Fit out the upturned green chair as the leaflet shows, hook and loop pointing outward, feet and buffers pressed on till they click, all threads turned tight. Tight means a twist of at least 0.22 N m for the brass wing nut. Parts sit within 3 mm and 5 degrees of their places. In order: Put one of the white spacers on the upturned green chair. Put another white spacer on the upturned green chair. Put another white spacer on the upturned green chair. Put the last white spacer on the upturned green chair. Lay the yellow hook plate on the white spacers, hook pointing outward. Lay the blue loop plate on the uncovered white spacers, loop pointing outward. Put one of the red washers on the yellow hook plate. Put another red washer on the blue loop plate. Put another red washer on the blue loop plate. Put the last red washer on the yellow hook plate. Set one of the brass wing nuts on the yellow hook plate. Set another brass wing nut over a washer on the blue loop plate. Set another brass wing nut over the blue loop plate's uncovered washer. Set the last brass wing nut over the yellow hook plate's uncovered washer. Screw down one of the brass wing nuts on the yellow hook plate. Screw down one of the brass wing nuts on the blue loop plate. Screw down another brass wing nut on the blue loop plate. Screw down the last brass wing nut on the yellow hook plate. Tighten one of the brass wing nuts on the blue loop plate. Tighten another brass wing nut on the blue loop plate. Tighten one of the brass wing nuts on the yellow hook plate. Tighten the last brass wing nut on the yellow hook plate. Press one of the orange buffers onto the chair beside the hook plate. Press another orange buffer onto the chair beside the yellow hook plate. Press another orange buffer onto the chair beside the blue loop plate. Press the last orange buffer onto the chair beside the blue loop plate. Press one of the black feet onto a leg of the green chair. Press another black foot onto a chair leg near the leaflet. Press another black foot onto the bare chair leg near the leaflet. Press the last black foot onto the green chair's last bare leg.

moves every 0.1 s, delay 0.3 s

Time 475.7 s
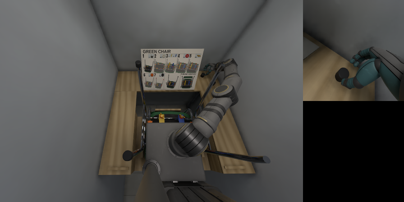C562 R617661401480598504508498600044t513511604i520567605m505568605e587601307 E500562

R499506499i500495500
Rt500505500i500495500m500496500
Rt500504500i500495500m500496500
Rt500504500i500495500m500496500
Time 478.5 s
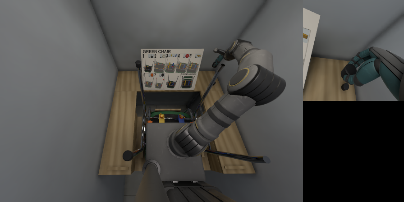C562 R610617381488599508561501579023t513521604i520557605m505557605e568553286 E500562

R488444452501516502500
R490452453502515503500
R492469460501513503500
R494486469501511503500
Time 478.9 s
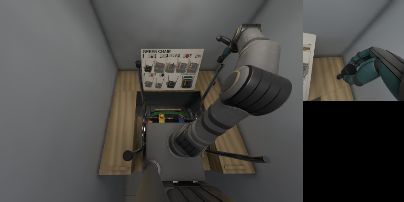C562 R604597369492599510576500565023t513521604i520557605m505556605e554544275 E500562

R497496481
R499500490500504501500t501510498i499494499m500496499
hold
hold
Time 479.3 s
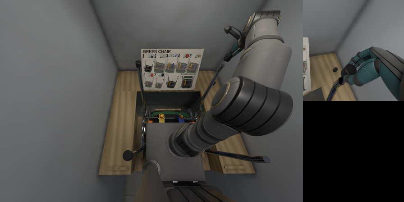C562 R600585361491599514585501552023t513521604i520557605m505556605e543541270 E500562

hold
hold
hold
hold
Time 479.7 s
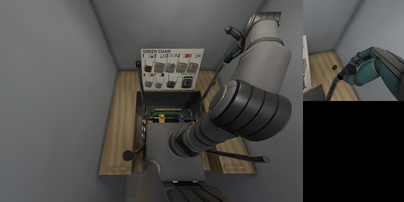C562 R601586354490599514587501549024t513520605i521557605m505557605e543541264 E500562

R502500499
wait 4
R499506500502500499500
R498511500503500499500
R498514501503500499500
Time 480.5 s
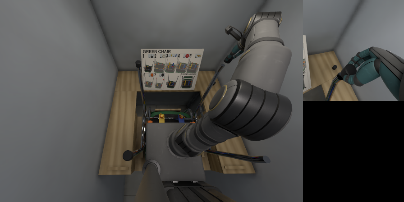C562 R601586354490599514587501549024t513520605i521557605m505557605e543541265 E500562

R498514500
R499511500
R500507499
R501505499
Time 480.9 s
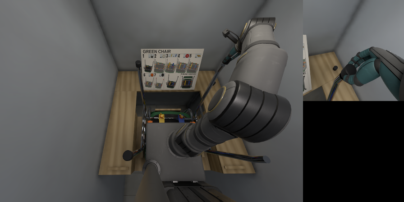C562 R601589355491598516587499549024t513520605i521557605m505557605e542541264 E500562

R501505499
R501505499
R500506499t502511497
R500506498
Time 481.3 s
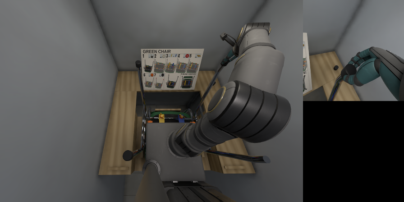C562 R600591355492598517587499549024t513520605i521557605m505557605e542541264 E500562

R500507498
hold
hold
hold
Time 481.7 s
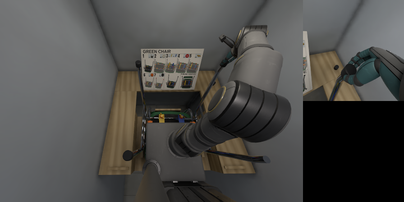C562 R600593355491598517587499549024t513521604i521557606m505557605e542541264 E500562

hold
R500503498502500500500
R500506498
R500508498502500500500
R500507498t501508498i499495498m500497499
